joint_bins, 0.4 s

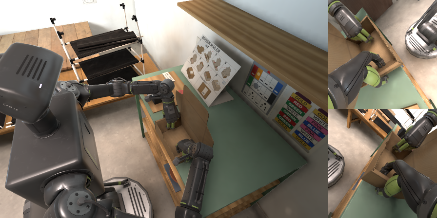R joints 48 28 -55 91 78 -73 -44, 454 -43 798, 1 -1 -100, -1 100 -1, 46, tips 15 17 124, 24 78 125, 6 78 125, -10 41 66, -21 39 59. L joints 49 34 -47 96 71 -95 -43, 455 161 831, -1 31 -95, -1 95 31, 32, tips 15 -26 123, 24 -72 125, 6 -73 125, -10 -41 63, -22 -40 57. Torso joints 377. Base. Camera 206 -403 1611, 26 62 -74, 92 -39 -1

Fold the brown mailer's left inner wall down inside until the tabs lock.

128 128 128 128 128 128 128 117 128 128 128 128 128 128 128 128 128 128 128 128 128 127 129 127 129 128 127 128 129 126 71 128 125 128 128 130 128 128 130 128 128 128 128 128 128 128 128 128 128 128
